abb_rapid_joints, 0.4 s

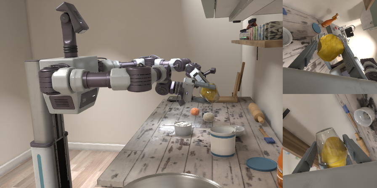R joints 90 0 -91 86 -58 -76 -96, 701 96 221, 98 5 -21, -22 42 -88, 77. L joints 90 48 -90 79 -23 34 -57, 687 135 239, 37 -87 -32, -54 -48 69, 76. Torso joints 742. Camera 704 -1182 470, -25 95 -18, 97 25 -5
T_ROB_R: MoveAbsJ [89.8,-0.3,-90.8,85.5,-58.5,-76.0,-95.6], vmax, fine, tool0;
T_ROB_R: g_MoveTo 76.7;
T_ROB_L: MoveAbsJ [90.0,48.2,-89.5,78.9,-23.0,34.1,-57.1], vmax, fine, tool0;
T_ROB_L: g_MoveTo 75.7;
Set_torso [742.2];

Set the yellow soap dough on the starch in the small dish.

T_ROB_R: MoveAbsJ [89.8,-0.3,-90.8,85.6,-58.4,-76.1,-95.6], vmax, fine, tool0;
T_ROB_R: g_MoveTo 71.3;
T_ROB_L: MoveAbsJ [89.9,48.0,-89.5,78.7,-23.0,34.0,-57.0], vmax, fine, tool0;
T_ROB_L: g_MoveTo 57.7;
